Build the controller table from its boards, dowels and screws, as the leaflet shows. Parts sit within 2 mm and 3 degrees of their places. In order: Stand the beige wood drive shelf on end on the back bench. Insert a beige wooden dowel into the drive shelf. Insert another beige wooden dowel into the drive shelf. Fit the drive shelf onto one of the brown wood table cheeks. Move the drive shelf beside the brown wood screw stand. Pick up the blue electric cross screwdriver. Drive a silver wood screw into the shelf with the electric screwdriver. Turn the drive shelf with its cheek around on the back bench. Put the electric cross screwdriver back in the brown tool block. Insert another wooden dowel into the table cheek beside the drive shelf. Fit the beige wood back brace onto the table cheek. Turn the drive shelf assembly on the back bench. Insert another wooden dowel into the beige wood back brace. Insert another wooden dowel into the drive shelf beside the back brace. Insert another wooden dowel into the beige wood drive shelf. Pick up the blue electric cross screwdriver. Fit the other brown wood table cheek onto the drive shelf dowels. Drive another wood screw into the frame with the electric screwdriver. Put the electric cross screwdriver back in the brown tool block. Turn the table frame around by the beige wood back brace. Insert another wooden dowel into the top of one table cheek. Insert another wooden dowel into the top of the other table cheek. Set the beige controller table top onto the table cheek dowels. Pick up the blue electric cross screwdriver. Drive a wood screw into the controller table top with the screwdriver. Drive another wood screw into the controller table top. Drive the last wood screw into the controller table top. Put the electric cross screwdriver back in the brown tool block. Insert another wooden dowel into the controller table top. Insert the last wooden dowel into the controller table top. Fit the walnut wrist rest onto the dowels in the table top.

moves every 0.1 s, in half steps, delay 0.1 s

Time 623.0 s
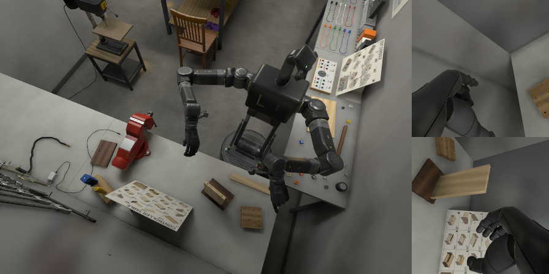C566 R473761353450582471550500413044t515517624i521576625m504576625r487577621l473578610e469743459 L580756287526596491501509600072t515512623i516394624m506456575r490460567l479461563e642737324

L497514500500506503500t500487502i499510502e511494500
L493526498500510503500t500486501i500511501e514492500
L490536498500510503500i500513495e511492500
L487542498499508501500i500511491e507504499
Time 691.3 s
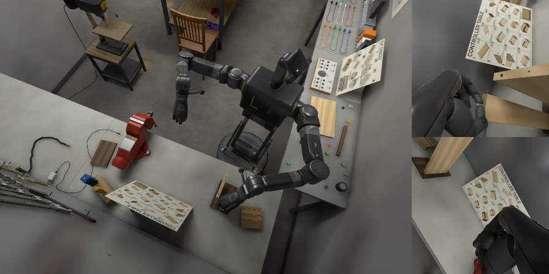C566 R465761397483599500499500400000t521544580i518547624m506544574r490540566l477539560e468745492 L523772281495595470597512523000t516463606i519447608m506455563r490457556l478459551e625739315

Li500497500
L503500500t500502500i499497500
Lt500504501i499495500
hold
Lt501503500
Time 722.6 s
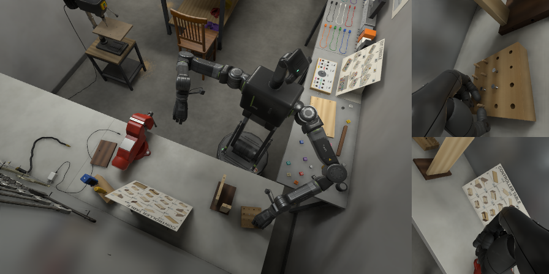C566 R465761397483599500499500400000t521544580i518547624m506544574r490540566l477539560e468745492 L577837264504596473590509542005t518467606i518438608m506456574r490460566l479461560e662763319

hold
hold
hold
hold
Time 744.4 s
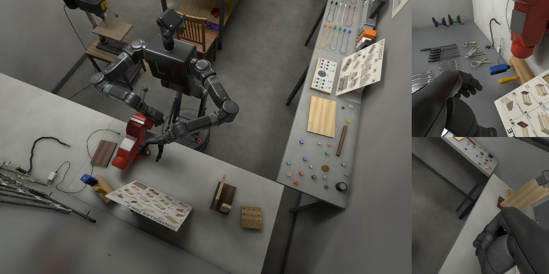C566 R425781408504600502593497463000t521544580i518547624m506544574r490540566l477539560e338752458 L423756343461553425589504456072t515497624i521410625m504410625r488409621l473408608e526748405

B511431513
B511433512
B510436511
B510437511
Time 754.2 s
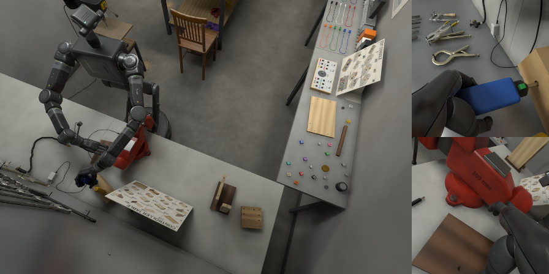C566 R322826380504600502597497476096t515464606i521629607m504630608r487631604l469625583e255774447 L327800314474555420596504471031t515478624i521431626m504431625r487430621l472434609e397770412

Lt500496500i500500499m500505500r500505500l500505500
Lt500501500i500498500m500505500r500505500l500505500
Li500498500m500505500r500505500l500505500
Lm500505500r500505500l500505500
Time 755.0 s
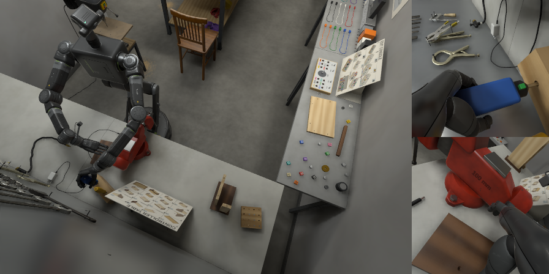C566 R322826380504600502597497476096t515464606i521629607m504630608r487631604l469625583e255774447 L327800314474555420596504471023t515476624i521432626m504444625r487443622l472446609e397770412

Lt500491499i500504499m500501499r500499500l500496500
Lt501478494i500511497m500503497r500499500
Lt503468489i499516495m501506496
Lt503471488i499516495r501505498
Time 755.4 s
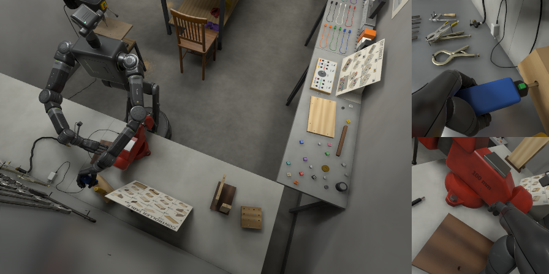C566 R322826380504600502597497476096t515464606i521629607m504630608r487631604l469625583e255774447 L327801314474555420596504471013t515470623i521435625m504448624r487445622l472444609e397770412

Lt503476491r501507497l501501500
Lt504473489i500515495m500503499r501507497
Lr501504499
Lr500502499
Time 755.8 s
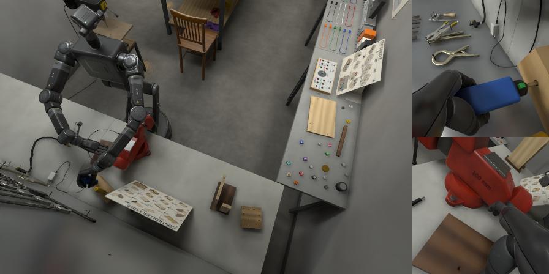C566 R322826380504600502597497476096t515464606i521629607m504630608r487631604l469625583e254774447 L327800314474554420596504471007t515468623i521438623m505453622r488447620l473444609e398770412

Li499514496
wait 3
R497514503t500503503i500497503m500498503r500497503l501498502
R496532501t500505505i500495504m500495504r500495505l501497504
R496546501i500495504m500495504l501497504
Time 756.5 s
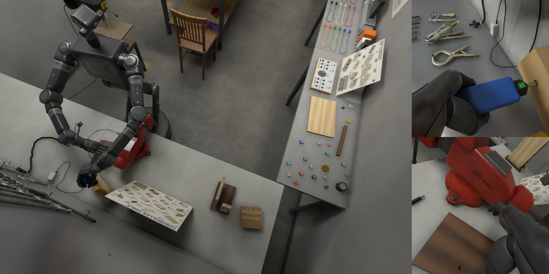C566 R321828380504600503597497476096t515465608i521628609m504629610r487629606l470624585e255775447 L327801314474554420596503471007t515468623i520437624m505453622r487447620l473444609e398770412

R497548500t500503503i500495504m500495504r500495504
R499542501t500502502l501497504 Lt505472488r501501500
R499532501t500503502
R497524503t500500499l501498502
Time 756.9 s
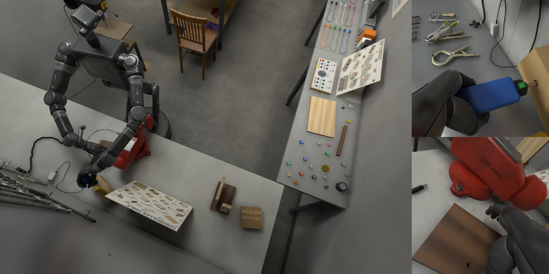C566 R321838380504600503597497476096t515470612i521622613m504623614r487623611l471620589e258780448 L327801314474554420596503471007t515467623i520437624m505453622r488447620l473444609e398770412

R498520504t500504502i500497502m500498501
R498512504t500501501i501500500m501500500
Rt500502502i500498501m500499500
Rt500506504i500496502m500497501
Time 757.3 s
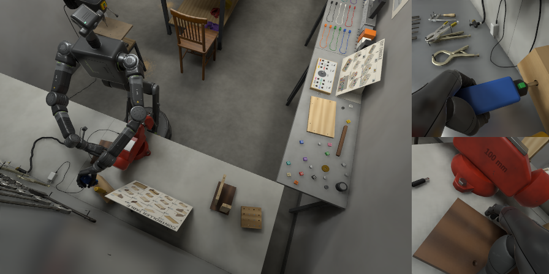C566 R321842380504600503597497476096t515472614i521621614m504622615r487623611l471619591e259782449 L327801314474554420596503471007t515467623i520437624m505453622r488446620l473444609e398770412

Rt500501501i500498501m500497502r500497503l500498502
Rt500502502i500497503m500497504r500496504l501496504
Rt500501501m500497503r500495504
Rt500502501i500497502m500495503r500494504l500496504
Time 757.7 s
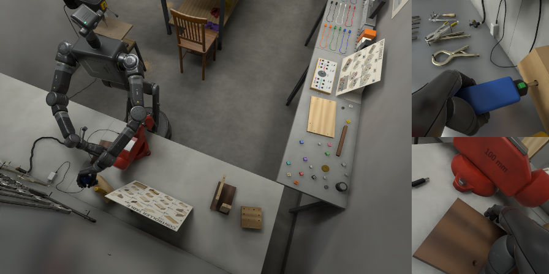C566 R321842380504600502597497476096t515475616i521617617m504619618r487620614l472616593e259782449 L327801314474554420596503471007t515467623i520437624m505453622r488446620l473444609e398770412

Rt500503501i500495503m500494503r500493504l500495504
Rt500503501i500495503m500495503r500494503l500495504
Rt500503502i500496503m500496503r500494503l500496503
Rt500501501i500501499m500496503r500495503l500496503
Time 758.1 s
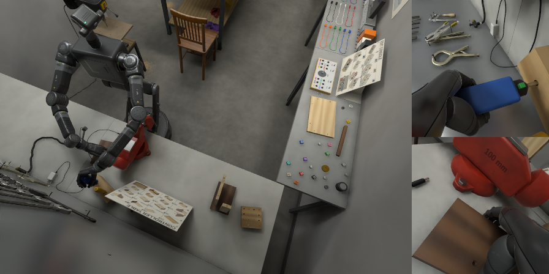C566 R321842380504600502597497476096t515478618i521614620m504613621r487613618l472610598e259782449 L327801314474554420596503471007t515467623i520437624m505453622r488446620l473444609e398770412

Rt500498499m500495503r500501500l500496503
Rt500504501i500495502m500499499r500499500l500496503
Rt500510503i500492504m500498499r500497501
Rt500516505i500489504m500497500r500497501
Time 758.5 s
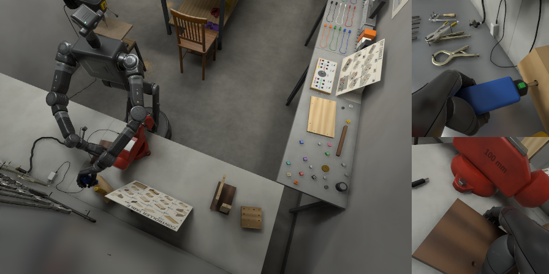C566 R321842380504600502597496476096t515479618i521613620m504612623r487612619l472605602e259782449 L327801314474554420596503471007t515467623i520437624m505453622r488446620l473444609e397770412

Rt500513504m500495501r500497501
Rr500496501
Rt500511503
Rt499510503
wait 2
R500486503 L498476504
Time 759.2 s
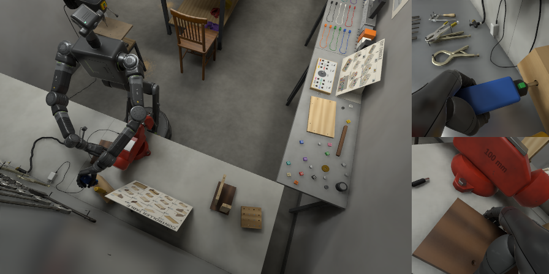C566 R321842380504600503597497477096t515481620i521613620m504612622r487612619l472605602e259782449 L327801314474554420596503471007t515467623i520437624m505453622r488446620l473444609e397770412

R500468503 L498452504e504472493
R500446503 L498426504t506472488m500503498r500501500e507458490
R498428504501498499500e486462491 L500412508501500501500
R496406507501496499500e483454488 L501404516
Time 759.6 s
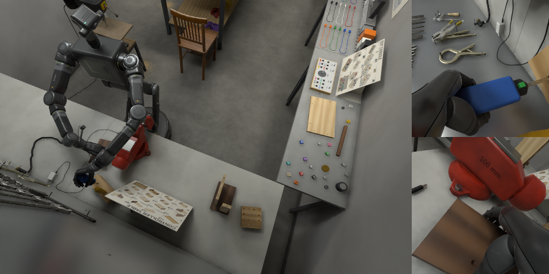C566 R321835379504600503597497477096t516482620i521613620m504612622r487612619l472605602e257780448 L327791314474554420596503471007t516467623i520437624m505454621r488446621l473444609e399766411

R494392508501494499500t497510502m501494501e485448487 L504402524503502503500
R494386508501494499500e486446488 L512400539503504506500
R491384508501494499500e490442487 L520398553503506506500t502473489m500501500r500502500
R493386510501494501500 L524402566501508504500
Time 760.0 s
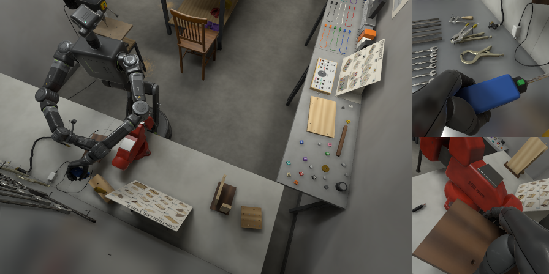C566 R320813380505600504598496480096t516482620i521613620m504612622r487612619l472605602e253769446 L328771320471554421595506469006t518467623i520437624m504454621r488447621l473444609e406757411

R494384511500494500500 L524404571500508506500
R493386513500494500500t497508502r501495502 L523410577500506506500
R490386512500494500500 L523412577500506506500
R491386511500494500500e509436492 L523414580501508504500e552468523
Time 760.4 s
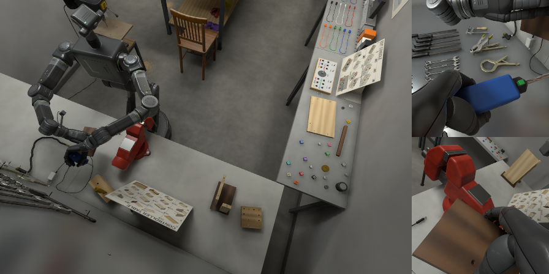C566 R319790382504600504599497485096t515482620i521613620m504612622r488612619l472605602e251758445 L333752334465553422593509465006t517467623i520437624m504454621r488447621l473444609e419750415

R491388511500494500500e511436495 L523416580501508504500
R493392513500494500500r500494502e514438498 L525416581500506506500
R493400513500494500500 L526416583498506504500
R493424510 L526418583498508504500t501473489i500515496m500502499r500503499
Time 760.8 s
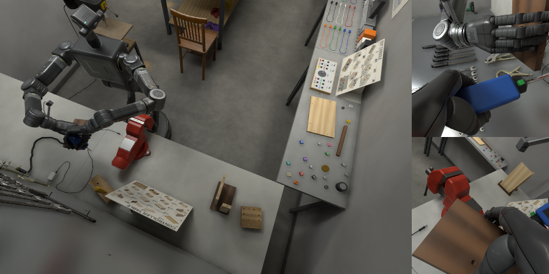C566 R317767384504600504599496489096t515482620i521613620m504612622r488612619l472605602e252745444 L338735351460551424591513460006t517467623i520437624m504454621r488447621l473444609e430744421

R494446508497498500500 L526416583498508504500
R496470507 L525418581498508504500
L525418581498508504500
L523422580500508503500
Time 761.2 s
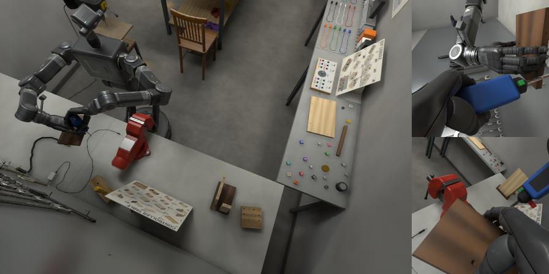C566 R317758385504600503599496491096t515482620i521613620m504612622r487612619l472605602e254738444 L344719368454548425588515455007t517467623i521437624m504454621r488448621l473444609e438739427

Rt496508502m500493502 L523430574500506503500e521480522
L518446560500504503500e519484520
L513462543499504501500e512490513
R499496501 L505480523
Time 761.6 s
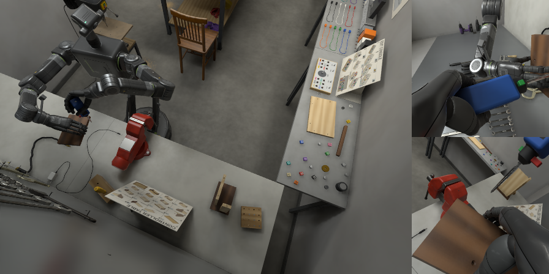C566 R317758385504600503599496491096t514481620i521612620m504612623r487612619l472605602e254739444 L348706381450546427586516452007t517467623i521437624m504454621r488448621l473444609e442735432

L500490508
Lt500473489i500516495
hold
hold
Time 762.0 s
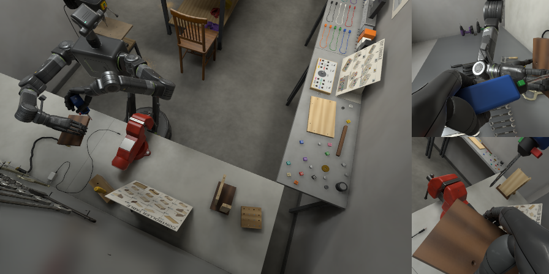C566 R316758384504600503599496491096t514481620i521612620m504612623r487612619l472605602e254738444 L349705383450546427586516451006t517467623i522437624m504454621r488448621l473444609e443735432

Rt498508502r501493502
hold
R497496506 L497496506
L497496506
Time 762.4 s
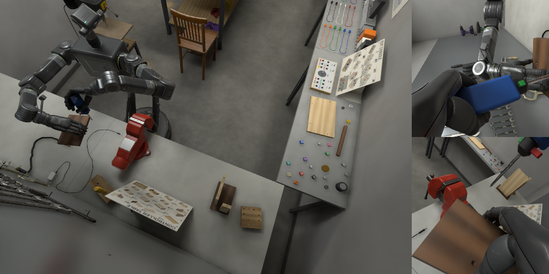C566 R317758384504600503599496491096t515481620i521612620m504612623r488611619l472605602e254738444 L349705383449546427586516451006t516467623i522437624m504454621r487448621l473444609e443735432

hold
hold
hold
B496500500
B485500500
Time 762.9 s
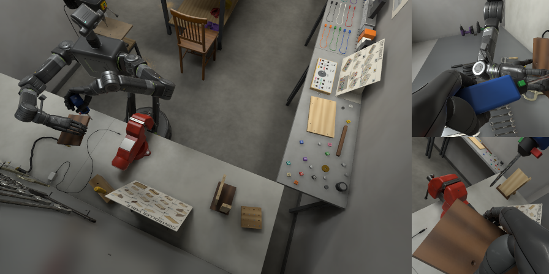C566 R316758385504600503599496491096t515481620i521612620m504612623r488611619l472605602e254738444 L348705383449546427586516451006t516467623i522437624m504454621r487448621l473444609e443734432

R500496508 B470500500
L502490520500500500500 B456500500
B449500500
B450500500
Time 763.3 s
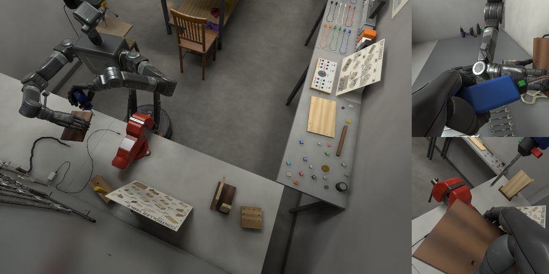C566 R319759394504600504599496491096t515481620i521612620m504612623r488611619l472605602e256739456 L351706392449547428586516451006t516467623i522437624m504454621r487448621l473444609e446734444

B458500501
L492506483 B472500500
R492506480503500500500 Lt499473489i499515496 B488500500
R491506481 B498501500
